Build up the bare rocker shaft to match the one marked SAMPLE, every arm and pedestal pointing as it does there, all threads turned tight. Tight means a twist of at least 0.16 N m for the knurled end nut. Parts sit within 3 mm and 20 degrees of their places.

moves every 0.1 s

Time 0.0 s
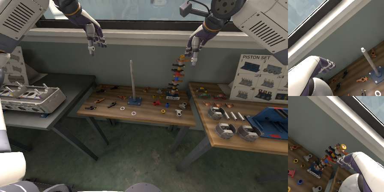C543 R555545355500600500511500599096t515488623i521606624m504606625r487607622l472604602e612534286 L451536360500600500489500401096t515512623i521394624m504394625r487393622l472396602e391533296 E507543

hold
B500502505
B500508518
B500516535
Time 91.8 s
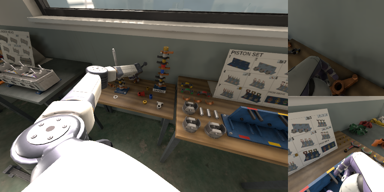C546 R640566290487586548596500526022t515521625i515573626m507544574r490540566l479539560e636557184 L483642436519597518569500428019t515477624i515430626m506456574r490460566l478461560e445571344 E535546

Lt500496500i500506499
Li500506500
Lt500496500i500501500
Lt500497499i500504499
Lt500490498i501511497m500500497r500499498l501499498
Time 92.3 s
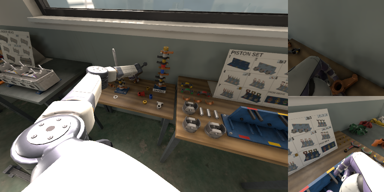C546 R640566290487586549596500526022t515521625i515573626m507544574r490540566l479539560e636557184 L483642436519597518569500428014t515474624i515434626m506456574r490460566l478461560e445571344 E535546

Lt501484495i502518494r500500497
Lt502483495i503518494m500500497r500500497l501500497
Lt502481495i503519494m500500497r500500497l501500497
L500497500i503518494m500500497r500500497
L500493500m500500497r500500497l500500498
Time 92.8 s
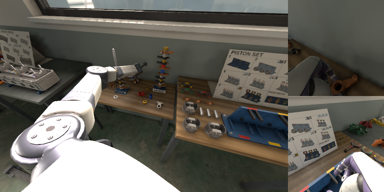C546 R640566290487586548596500526022t515521625i515573626m507544574r490540566l479539560e636557184 L483642436519597518569500428013t515473624i515435625m507456569r490460561l479460555e445571344 E535546

L500487500m500500497r500500497l500500498
L500483500
L499484500m500500497r500499497l500499498
L500488500e498492501
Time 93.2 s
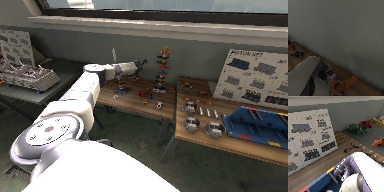C546 R640566290487586549596500526022t515521625i515573626m507544574r490540566l479539560e636557184 L483636436519597518569500428013t515473624i515435625m507456565r490459558l479460553e443569344 E535546

L500494500t501482495m500500497l500499498e500494501
hold
Lm500499498r500499499l500499499
hold
L500498499
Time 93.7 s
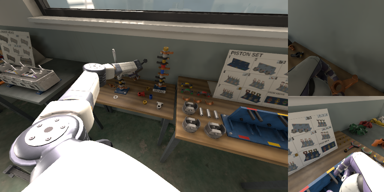C546 R640567290487587548596500526022t515521625i515573626m507544574r490540566l479539560e636557184 L483636436519597518569500428013t515473624i515435625m507455562r490458556l478458551e443568344 E535546

L504490492500503500500r499498499
L508480483500506500500
L513468471500509500500
L516459463500512500500
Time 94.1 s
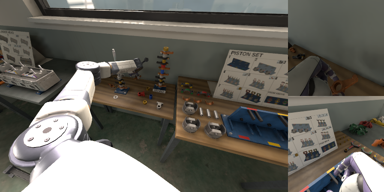C546 R640567290487586548596500526022t515521625i515573626m507544574r490540566l479539560e636557184 L486628429520597517564500423013t515473624i515435625m507455562r490457556l478458551e436564343 E535546

L519453459500514500500
L520453459499515500500e473480491
L521453460499516500500e480481493
L522452460499516500500e483484492
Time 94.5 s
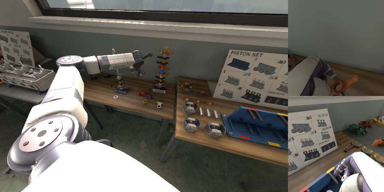C546 R640566290487586548596500526022t515521625i515573626m507544574r490540566l479539560e636557184 L495609412523597512546501411013t515473624i515435625m507455562r489457556l478458551e424556339 E535546

L522452462499515500500e488485494
L523450463499516499500
L525450466499516500500
L527449468499517500500
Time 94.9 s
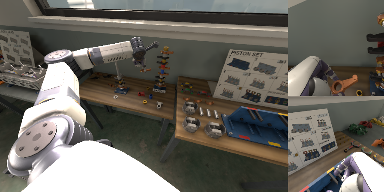C546 R640566290487586548596500526022t515521625i515573626m507544574r490540566l479539560e636557184 L504588397525597507525500403013t515473624i515435625m507455562r489457556l478458551e421550337 E535546

L530448473500517500500
L533449479500518500500e515481505
L541452483499519500500
L548457485499520500500
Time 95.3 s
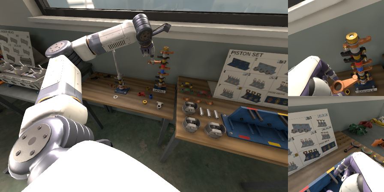C546 R640566290487586548596500526022t515521625i515573626m507544574r490540566l479539560e636557184 L518567387526597500500500400013t515473624i515435625m507455562r489457556l478458551e428543340 E535546

L553464486500520500500
L556469486500520499500
L557473485500520499500e543483506
L558474485500520499500
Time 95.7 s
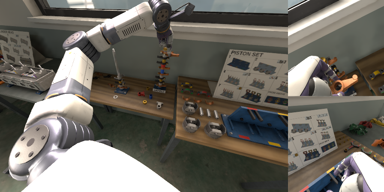C546 R640566290487587548596500526022t515521625i515573626m507544574r490540566l479539560e636557184 L541554380525597492471500404013t515473624i515435625m507455562r489457556l478458551e445536343 E535546

L557476485500520500500
L554480487500518500500
L547484489501515499500
L536488491501511499500
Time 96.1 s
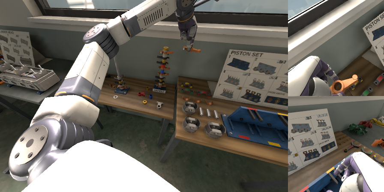C546 R640566290487587548596500526022t515521625i515573626m507544574r490540566l479539560e635557184 L563545375521597486447500415013t515473624i515435625m507455562r489457556l478458551e465532343 E535546

L519493495500507499500
L506497498
hold
hold
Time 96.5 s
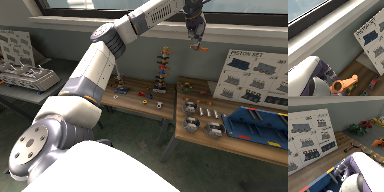C546 R640566290487587548596500526022t515521625i515573626m507544574r490540566l479539560e636557184 L569543373521597485442500419013t515473624i515435625m507455562r489457556l478458551e470531343 E535546

hold
hold
R500500500 L499500501 B499503503
B496512510
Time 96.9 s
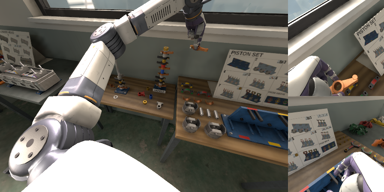C546 R640567290487586549596500526022t515521625i515573626m507544574r490540566l479539560e635557184 L569544373521597485442500419013t515473624i515435625m507455562r489457556l478458551e469531343 E535546

L498499501 B492524521
B488536532
Lt503482495 B485546541
B484554547
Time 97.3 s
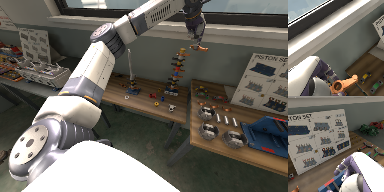C546 R640566291487586548596500527022t515521625i515573626m507544574r490540566l479539560e635557184 L568544373521597485442500419013t515473624i515435625m507455562r489457556l478458551e470531343 E535546

B484560552
B486561553
B490559550
B493555546
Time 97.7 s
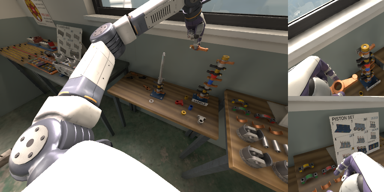C546 R640566290487587548596500526022t515521625i515573626m507544574r490540566l479539560e636557184 L569543373522596485442500419013t515473624i515435625m507455562r489457556l478458551e470531342 E535546

L503500499 B495547540
B497537532
B499524521
B500511510
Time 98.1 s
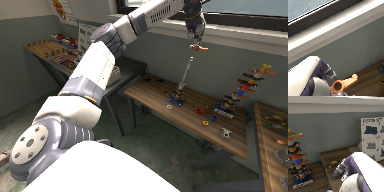C546 R640566290487587548596499526022t515521625i515573626m507544574r490540566l479539560e637557184 L569544373522596484442500419013t515473624i515435625m507455562r489457556l478458551e471531342 E535546

hold
hold
hold
hold
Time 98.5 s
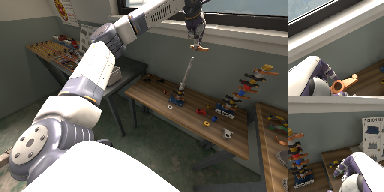C546 R640567291487586549596500526022t515521625i515573626m507544574r490540566l479539560e635557185 L569544373521597485442500419013t516473624i515435625m507455562r489457556l478458551e469531343 E535546

hold
hold
hold
hold
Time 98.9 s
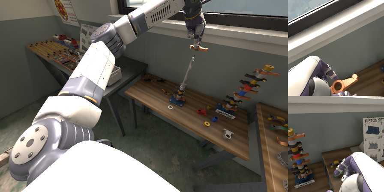C546 R640566290487586548596500526022t515521625i515573626m507544574r490540566l479539560e635557184 L569544373521597485442500419013t516473624i515435625m507455562r489457556l478458551e470531343 E535546

hold
hold
Lt501481494 E494500
E473500
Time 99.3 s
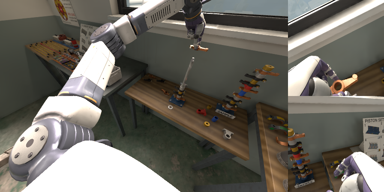C546 R639566291487587548596500527022t515521625i515573626m507544574r490540566l479539560e636557185 L568544374521597485442500418013t515473624i515435625m507455562r489457556l478458551e469531342 E535546

E444500
E422500
E419500
E439500
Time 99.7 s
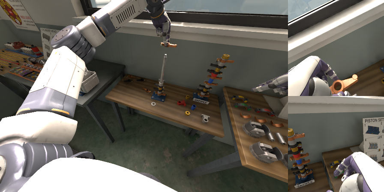C546 R617566325474586543586500552022t515521625i515573626m507544574r490540566l479539560e642557222 L526544386525597491466500406013t515473624i515435625m507455562r489457556l478458551e439531329 E519546

hold
hold
hold
hold
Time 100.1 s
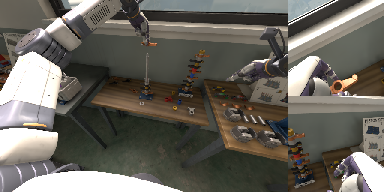C546 R604566338469586540579500562022t515521625i515573626m507544574r490540566l479539560e641557239 L506544387526597494478500403013t515473624i515435625m507455562r489457556l478458551e427531321 E512546

hold
hold
R495511504 L500507499500501500500
R489524510 L501514499500502500500
R481540517500499500500 L501519500500502500500
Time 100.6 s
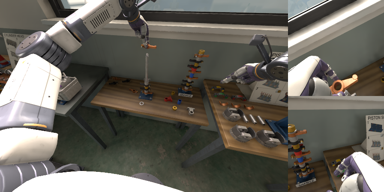C546 R602571340469586540579500562022t515521625i515573626m507544574r490540566l479539560e641559241 L506546387525597494476500403013t515473624i515435625m507455562r489457556l478458551e426533321 E512546

R477549521500498500500 L500517501500502500500
R473555522 L500511500
R473554522500499500500e488521524
R471555522500499500500e486522525
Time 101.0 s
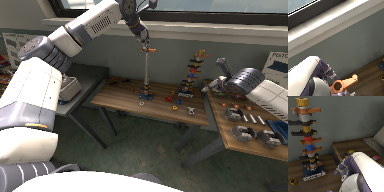C546 R590596351468587538577500564022t515521625i515573626m507544574r490540566l479539560e637568249 L506551387525597494475500403013t515473624i515435625m507455562r489457556l478458551e425536321 E512546

R470554522500499500500e483525526
R469553522500499500500e480527526
R468551521500498500500e478527525
R470548519e477526523
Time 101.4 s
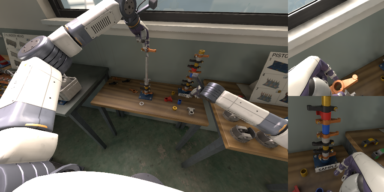C546 R576617360467587537575500566022t515521625i515573626m507544574r490540566l479539560e629578260 L506551387525597493475500403013t515473624i515435625m507455562r489457556l478458551e425536321 E512546

R473544517501499500500e478523520
R482536513501499500500
R491528508
R497516503
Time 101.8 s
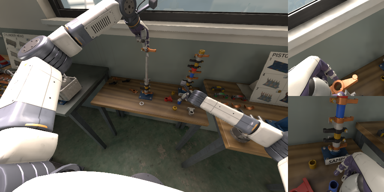C546 R570632364467587537575500566022t515521625i515573626m507544574r490540566l479539560e621586266 L506551387525597493475500403013t515473624i515435625m507455562r489457556l478458551e425536321 E512546

hold
hold
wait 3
L500500499
hold
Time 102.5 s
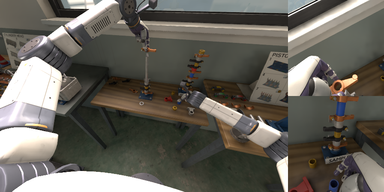C546 R570632364467586538575500566022t515521625i515573626m507544574r490540566l479539560e621587266 L506551387525597493475500403013t515473624i515435625m507455562r489457556l478458551e425536321 E512546

hold
L500499499
hold
R500500500
R501504501 L500502500
R503511503 L501508500
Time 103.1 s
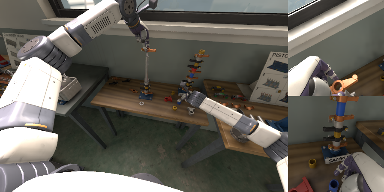C546 R570633365467586538575500566022t515521625i515573626m507544574r490540566l479539560e621587266 L506551387525597494475500403013t515473624i515435625m507455562r489457556l478458551e425536321 E512546

R503517503 L501514500
R502518501 L500518500
R501515500t500506500i500493500 L499519500
R500508500 L500519500
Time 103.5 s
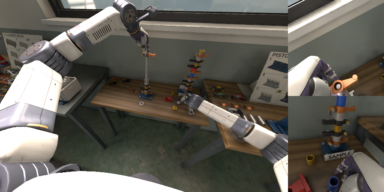C546 R571639365467587537575500566022t516522625i515572626m507544574r490540566l479539560e620590265 L506557387525597494475500403013t515473624i515435625m507455562r489457556l478458551e423540322 E512546

R499503500t500505500i500493500 L500516500499500496500
R500501500t499505500i500493500 L498511500497499490500e485512496
Rt499505500i500493500 L496506500496500484500
Rt500504499i501495498 L496505501495500482500
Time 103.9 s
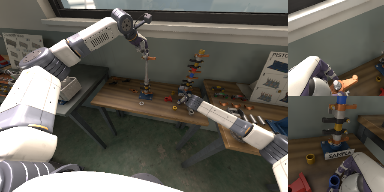C546 R571640365467586538575500566012t515528625i515564627m507544574r490540566l479539560e619591265 L507563387537592491475500403013t515473624i515435625m507455562r489457556l478458551e418545321 E512546

Rt501509497i502489496m500500498r500501498l500500498 L497510500496500486500
Rt502516495i503484494m500500497r500500497 L499516500
Rt501517495i502485495m500500497r500500497l501500497 L500527500
Rt501511496i502490496m500500497r500500497 L500540500
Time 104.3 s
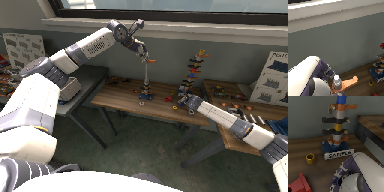C546 R571640365467586538575500566000t516539622i517551622m507544571r490540563l479539557e620591265 L506570387548587488475500403013t515473624i515435625m507455562r489457556l478458551e414552320 E512546

R500498500t500505498i501495498m500500497r500500497l501501497 L500551500e492521496
R500495500t500500501i500500501m500500497r500500497e502494502 L499558500e493523496
R500490500t498496503i498506504m499499505r500500505l500500504 L499555499e495523496
R500485500t499498502i499505503 L499550499e496521496
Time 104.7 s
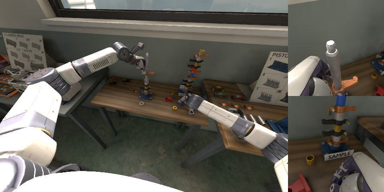C546 R571638365467587538575500566000t516538623i517553624m506544569r490540562l479539556e620589266 L506592387548587487475500403013t514473624i515435625m507455562r489457556l478458551e412561318 E512546

R499486500t499501502i499500502m500500505 L500535500
Rt500503501i500496501l500500501 L500517500t502483495
R500498500t500504500i501495499
hold
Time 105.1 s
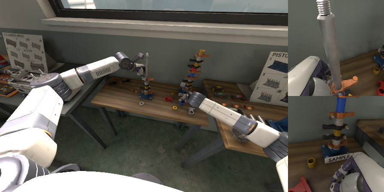C546 R571635365467587538575500566000t515539625i517552626m506543574r490540566l479539560e621587266 L506601387548587488475500403013t514472624i515434625m507455562r489457556l478458551e411565318 E512546

R500500500t500508497i501492497m500500498r500500498l500500498 L500500500
Rt500505499i500498500m500500497
Rm500500498l500500499 L500502500
L500508500
